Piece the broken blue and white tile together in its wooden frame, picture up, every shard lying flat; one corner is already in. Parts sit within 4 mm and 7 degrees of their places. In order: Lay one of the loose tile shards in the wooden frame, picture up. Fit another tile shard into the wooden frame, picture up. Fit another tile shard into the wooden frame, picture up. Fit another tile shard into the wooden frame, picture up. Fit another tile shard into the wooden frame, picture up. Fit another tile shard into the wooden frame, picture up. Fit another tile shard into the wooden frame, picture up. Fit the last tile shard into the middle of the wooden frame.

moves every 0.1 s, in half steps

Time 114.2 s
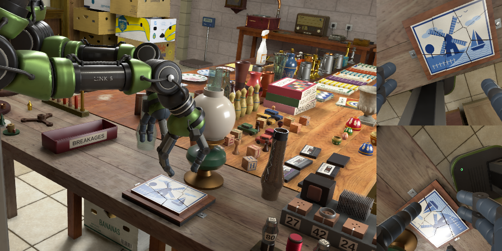C519 R506600473500600500406500465045t500468645i512530646m488530647e417532423 L487603509500600500548500412110t500564645i512437647m488437646e394543539

done
